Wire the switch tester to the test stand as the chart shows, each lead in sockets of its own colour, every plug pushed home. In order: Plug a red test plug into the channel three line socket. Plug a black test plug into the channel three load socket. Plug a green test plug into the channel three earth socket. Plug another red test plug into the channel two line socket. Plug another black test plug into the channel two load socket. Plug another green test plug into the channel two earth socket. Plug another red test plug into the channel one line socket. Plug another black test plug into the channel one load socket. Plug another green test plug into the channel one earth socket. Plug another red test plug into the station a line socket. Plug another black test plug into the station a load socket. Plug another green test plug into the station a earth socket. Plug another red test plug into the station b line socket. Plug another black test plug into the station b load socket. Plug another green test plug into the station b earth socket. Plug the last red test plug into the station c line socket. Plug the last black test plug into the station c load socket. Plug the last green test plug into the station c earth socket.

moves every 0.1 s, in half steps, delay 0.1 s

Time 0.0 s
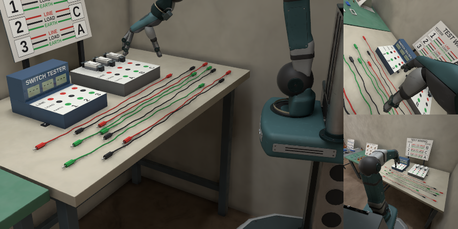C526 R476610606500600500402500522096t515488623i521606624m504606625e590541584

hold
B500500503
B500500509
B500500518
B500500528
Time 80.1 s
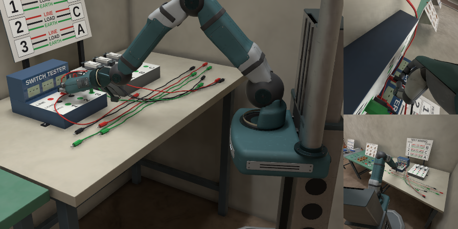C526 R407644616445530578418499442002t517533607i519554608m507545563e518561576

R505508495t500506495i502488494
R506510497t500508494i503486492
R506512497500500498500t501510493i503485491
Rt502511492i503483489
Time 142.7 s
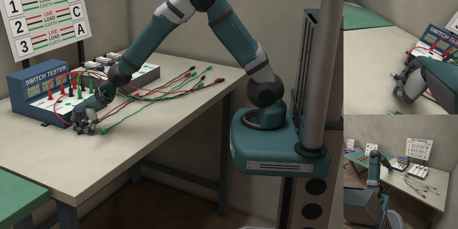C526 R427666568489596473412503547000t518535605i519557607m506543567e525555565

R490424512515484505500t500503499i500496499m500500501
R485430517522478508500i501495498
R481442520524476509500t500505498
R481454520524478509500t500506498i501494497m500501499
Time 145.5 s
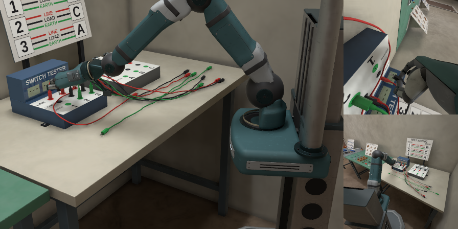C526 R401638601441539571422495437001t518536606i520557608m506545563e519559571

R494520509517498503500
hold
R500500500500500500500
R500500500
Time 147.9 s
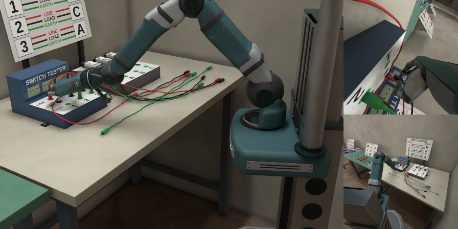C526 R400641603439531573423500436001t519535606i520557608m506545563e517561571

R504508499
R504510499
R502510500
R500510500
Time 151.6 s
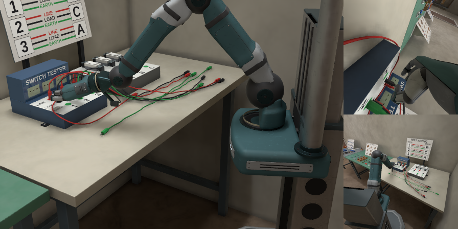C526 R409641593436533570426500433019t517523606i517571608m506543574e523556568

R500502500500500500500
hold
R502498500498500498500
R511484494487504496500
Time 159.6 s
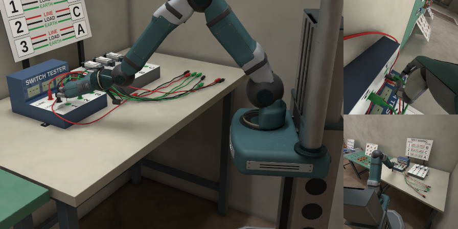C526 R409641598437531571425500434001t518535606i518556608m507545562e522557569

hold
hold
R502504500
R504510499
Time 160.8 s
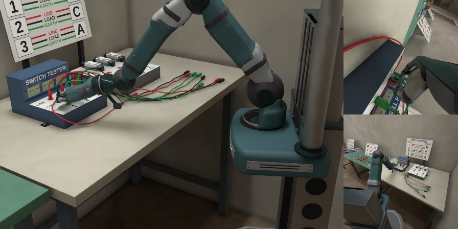C526 R409645596437531571425500434001t518534606i519556608m507545562e520558569

Rt501510495i502489492
Rt502512494i502487491
R502506500t503514493i501485490
Rt504516492i502484489
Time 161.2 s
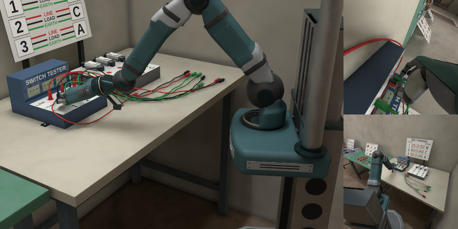C526 R410645596437531571425500434001t516534606i519556608m507545562e520558569

R500502500500500500500t504517491
Ri504484488
R500506500t504518490i504483487
R500512500500500498500
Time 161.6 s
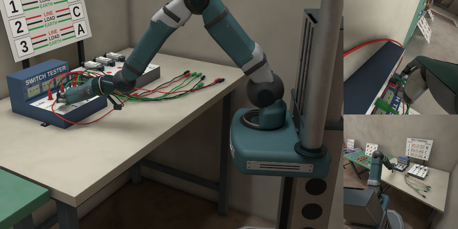C526 R410645596437531571425500434001t516534606i519556608m507545562e520558569

R500520500t504519489
R500522500498500498500
R500526500497500496500
R500528500497500496500
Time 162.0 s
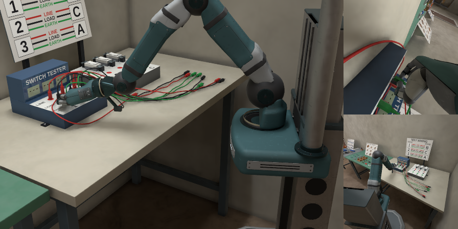C526 R410648596437533571425500434001t515535606i519556608m507545562e519559569

R500526500
hold
hold
R498520502t506518490i504483489
R500510500t503509495i502491495
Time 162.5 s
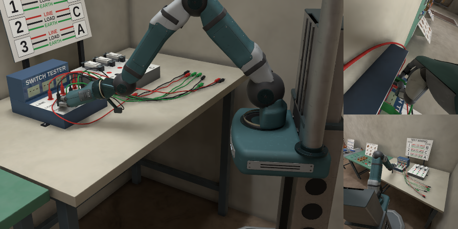C526 R410649596437533571425499434001t513535606i519556608m507545562e518560569

R500502500t500499500i500499500
R500500500t500497500i500502500
R500498500t500495501i499505500
R502498500t500488500i498514499m500499503
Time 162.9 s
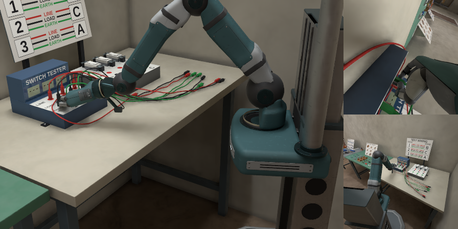C526 R410648595438534570425500434003t513533606i519557608m507545562e519559569

R507496495t500481502i497520499m500499506
R515488483500498500500t501487501m500500507
R524482475498496500500t501493500i499509500m500500506
R537474472489500496500t502499499m500500506
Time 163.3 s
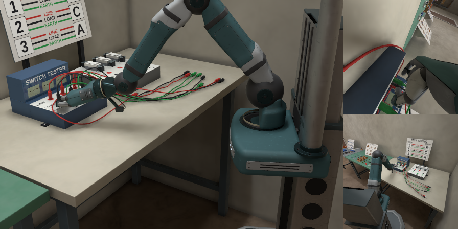C526 R412647593437534570426500433029t514516608i516577607m507544569e522556568

R544470475478504490500
R540476484473508487500
R531486492471510485500m500500501
R526492499469514486500
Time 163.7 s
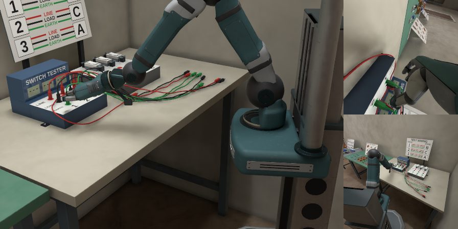C526 R421642588442549565423494436030t515516607i516578608m507544573e533550566

R525494501471514485500
R523498504471516485500
R521500504471516485500
R522502506473518487500
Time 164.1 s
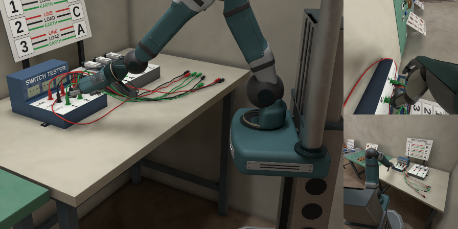C526 R427642588455569557416489447030t516516607i516578608m507544574e539547565

R520502506473518487500
R520504506473520487500
R520506508475520487500
R518508509475520487500
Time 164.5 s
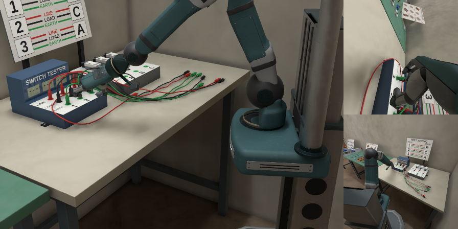C526 R432643589470583547408488462030t516516607i516578608m507544574e542546566

R516510509475522487500
R518512509475522487500
R518512511477522488500
R516514511477524488500
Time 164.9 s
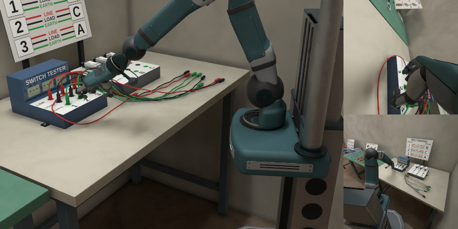C526 R437646590486593534402492480030t516516607i516578608m507544574e542546567

R516520511477524488500
R516524511479524488500
R516530511479524488500
R514542509482524489500
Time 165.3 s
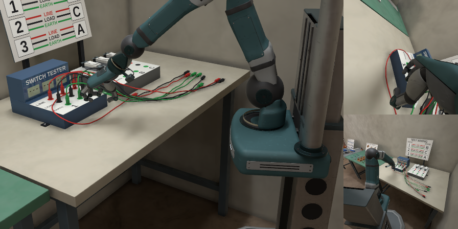C526 R441651592500598519400500500030t516516607i516578608m507544574e539547568

R512550508486520491500
R507534507493510495500
R503510504498504498500
hold
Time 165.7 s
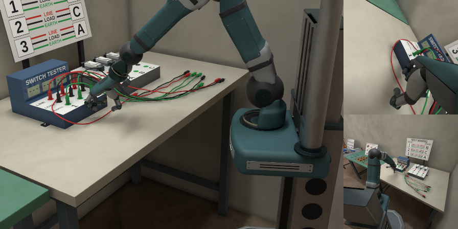C526 R443659593506599510401505511030t516516607i516578608m507544574e535549570

hold
hold
hold
R498518498
R496534499
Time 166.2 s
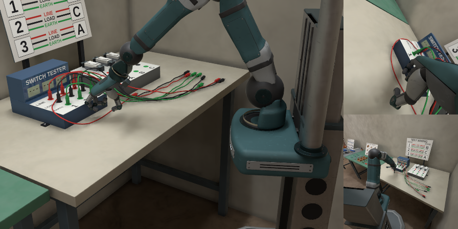C526 R443659593507599510401505511030t516516607i516578608m507544574e534550570

R496536499
R501528494
R509516474498496502500
R515506452498494502500
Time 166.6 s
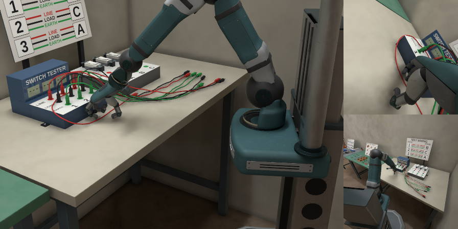C526 R443666591507599509401506511030t516516607i516578608m507544574e531551570

R519500441496494501500
R521500439496494499500
R521500439496494499500
R520500437496494501500
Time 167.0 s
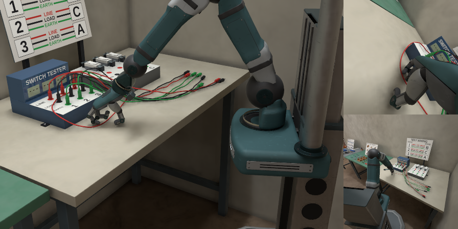C526 R447666579505600508400505506030t516516607i516578607m507544574e535549566

R518500437496492501500
R518500437496492499500
R520500437496492499500
R520500437496492499500
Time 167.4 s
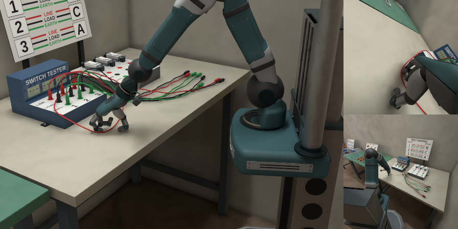C526 R451666566505600505400505500030t516516607i516578608m507544574e538548562

R520500437496492499500
R520500435496492501500
R520500435496492501500
R520500435496492499500i500499500
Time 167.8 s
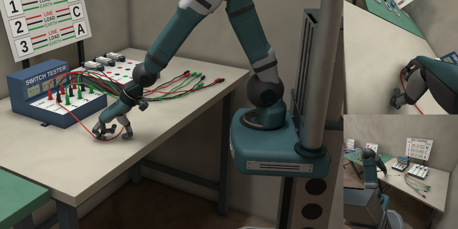C526 R456666552504600502400504494030t516516607i516578608m507544574e541546559

R520502437496490499500
R521502439496490499500
R515500460
R505500483i500498499
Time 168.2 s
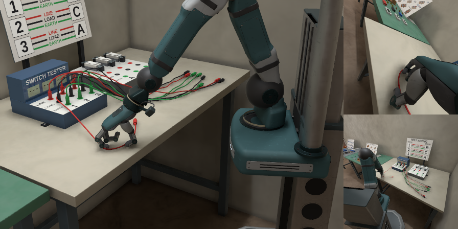C526 R460666540505600500401505487030t516516607i516579608m507544574e543546556

hold
hold
hold
hold
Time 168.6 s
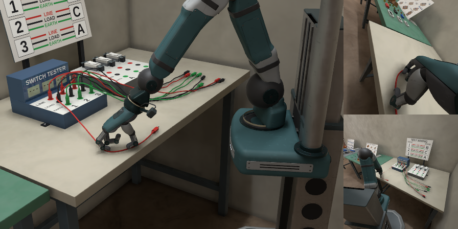C526 R460666539505600499401505487030t516516607i516578607m507544574e542546556

Ri500499500
hold
hold
hold
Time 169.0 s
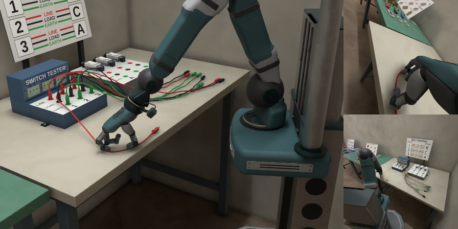C526 R460666539505600499401505487030t516516607i516578607m507544574e542546556

hold
Ri500499501
hold
hold
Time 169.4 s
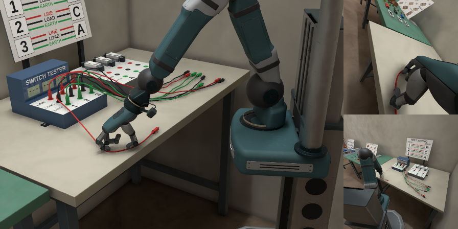C526 R460666539505600499401505487030t516516607i516578608m507544574e542546556

hold
R499500506500502500500t501504500i501496500
R497496515500504500500t501505500
R492488522500506500500i501494500
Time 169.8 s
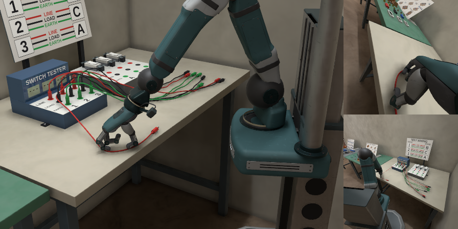C526 R460666540505600499401505488027t516517607i516576608m507544574e543546556

R490476522500506500500t500504499
R489454518500504502500t500503499
R488430513501502506500
R484416501500500510500t500499500i500497499
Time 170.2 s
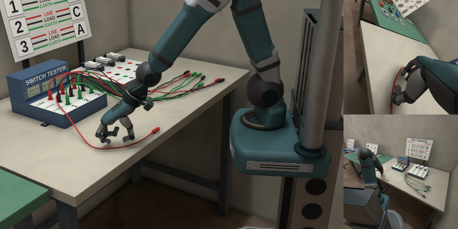C526 R457658544504600499400504491020t516522606i517571608m507544574e549544558

R480410492499498515500t501500500i500500499
R476410482499494516500t500501500i500498499
R477412476500492518500i500501500
R476414472498492521500
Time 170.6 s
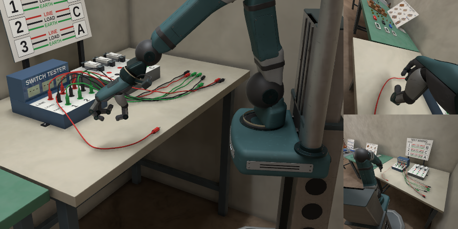C526 R452639542492600499401492489018t517523606i517569607m507544574e560542559

R478422472498494521500
R486452480498496513500
R495486493
hold
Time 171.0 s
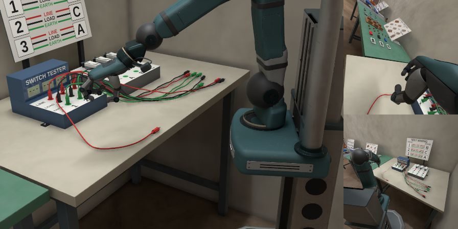C526 R448625537481598497403481485018t516524606i517570607m507544574e564541559

hold
hold
B497500507
B490500518
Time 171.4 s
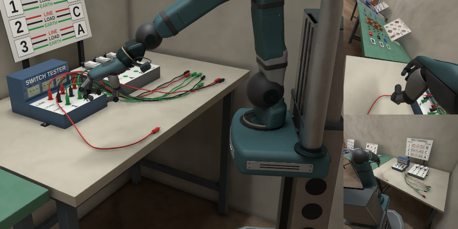C526 R448626536481598497403481484018t516524606i517570607m507544574e564541559

B483500531
R504498497 B477499543
B473499554
B468498562
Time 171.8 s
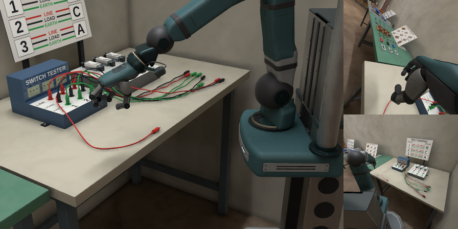C526 R462626519482598494406481472018t516524606i517570607m507544574e574541556

R502498500 B464498569
B462497572
B461497574
B461497573
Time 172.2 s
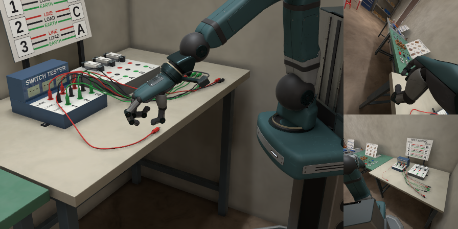C526 R491626492484598491414481452018t516524606i517570607m507544574e591541553

R500500500 B462497570
B464498566
B468498559
R500500500500500500500 B473498552
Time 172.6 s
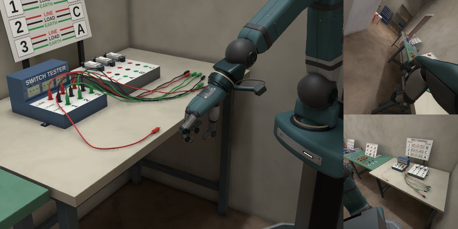C526 R522625474486598487426481436018t516524606i517570607m507544574e608541554

R500500500 B479499541
B484499528
B491499516
R498500500 B497500504
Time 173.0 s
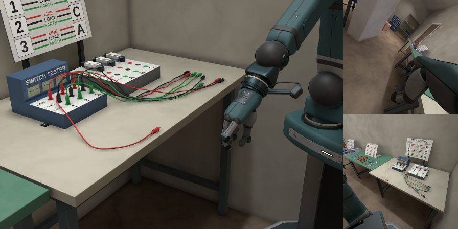C526 R538625468487598486432481429018t516524606i517570607m507544574e616541556

B500500491
B501500478
R500500502 B500500466
B500500455
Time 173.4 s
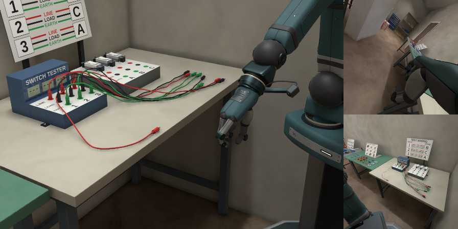C526 R531626474486598487428481433018t516524606i517570607m507544574e615541557

B500500445
R498500500 B500500436
B500500430
B500500427
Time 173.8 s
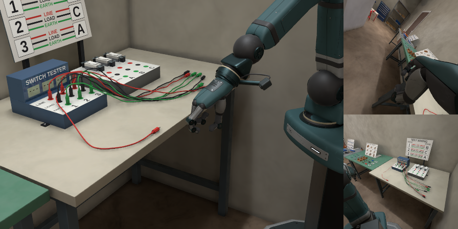C526 R515626495484598490417481448018t516524606i517570607m507544574e613541561

R498500502 B500500425
B500500425
B500500428
B500500434
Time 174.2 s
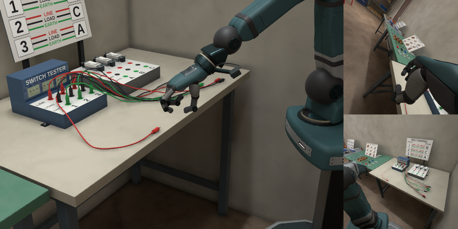C526 R501626524482598494407481468018t516524606i517570607m507544574e612541565

B500500441
R500500500 B500500449
B500500460
B500500472
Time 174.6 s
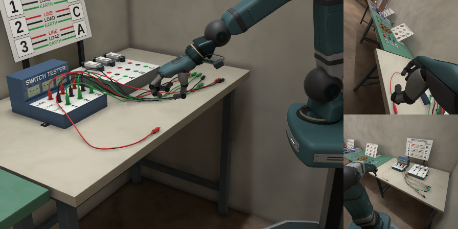C526 R496626545481598497403481483018t516524606i517570607m507544574e611541569

R502498500 B500500485
R502500498
R500500498
hold
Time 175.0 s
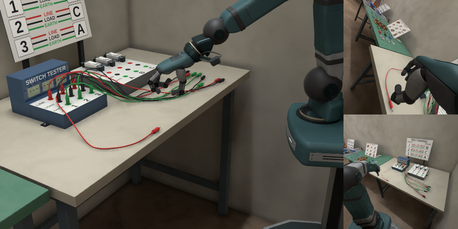C526 R495626549481598497403481486018t516524606i517570607m507544574e611541570

hold
hold
R494496520495510495500
R487496537487522488500
R485518546485528487500
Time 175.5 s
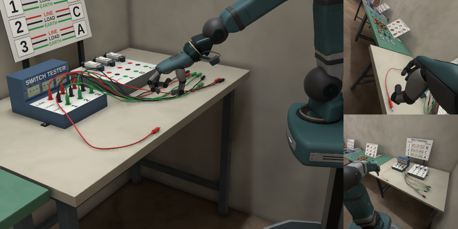C526 R494625551484599495402483492018t516524606i517570607m507544574e610541570

R483544548485528487500
R483566548487528486500
R485580548487526488500
R488590541490522490500
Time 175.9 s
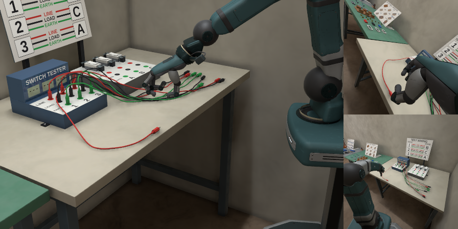C526 R491636560492599487401494514018t516524606i517570607m507544574e599543570

R492596532493518493500
R494594524495512497500
R497582515498506498500
R500548508
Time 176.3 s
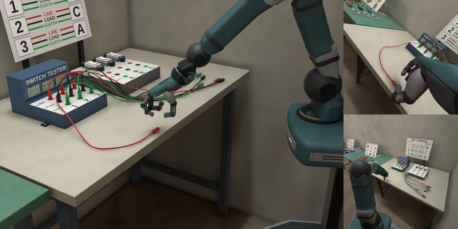C526 R490656566495598482403500526018t516524606i517570607m507544574e585547571

R501516504
hold
R500500500
R498502500t501505500i500495500
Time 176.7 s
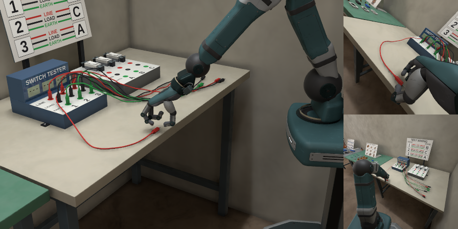C526 R490660567495598482403500526018t516524606i517570607m507544574e584548571

R486516501
R474530503
R480534502i501495500
R492528502500500500500t500501500
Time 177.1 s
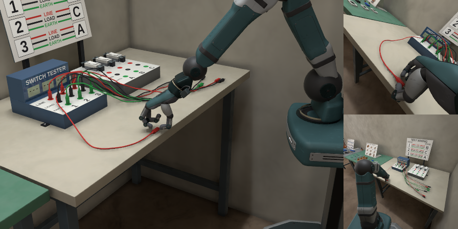C526 R486665567495598482403500526011t517528606i517565607m507544574e578551571

R500516502t500502500i500495500
Rt500503500i500496500
Rt500503501i500496501
Rt500503501i501496501
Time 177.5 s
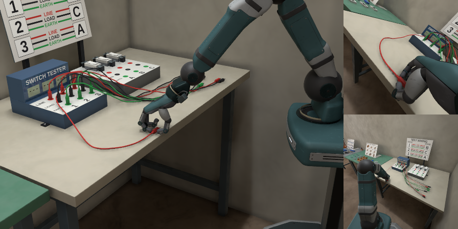C526 R486667567495598482403500526006t518531605i518560607m507544574e577552571

Ri500498501
Rt500503498i501497498m500500499
Rt500508496i501493495m500500497
Rt501511494i502490493
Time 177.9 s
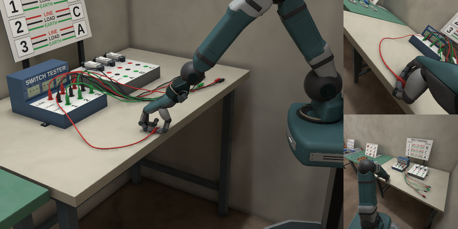C526 R486667567495598482403500526003t518533606i519558607m507544573e577552571

Rt501510496i502490495m500500497
Rt501510496i502489495m500500497
R500498500t501512495i502487494m500500497
R496470509498504502500t501514493i502486492m500500497
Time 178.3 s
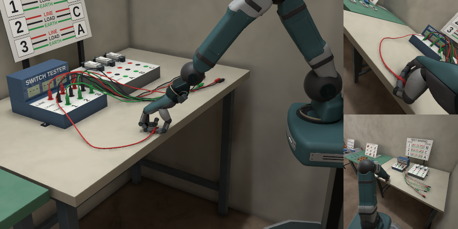C526 R486667567495598482403500526001t518534605i519557606m507544569e577552571

R489440525495510505500t502515492i503486492m500500497
R480428545492520510500t501512494i501488494m500500497
R473434560488526513500t501508496i501492496m500500497
R469446569487530515500t501507497i501493497m500500497
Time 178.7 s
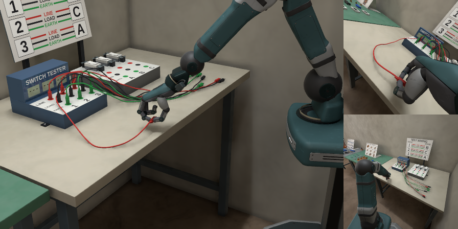C526 R482655574488597478407497537000t518535606i519556607m507544566e584548574

R468458574487530515500m500501498
R468468576487530517500t501508496i501492495m500501498
R468474578487530519500t501510495i502490494
R466476578487528519500t502511494i503489493
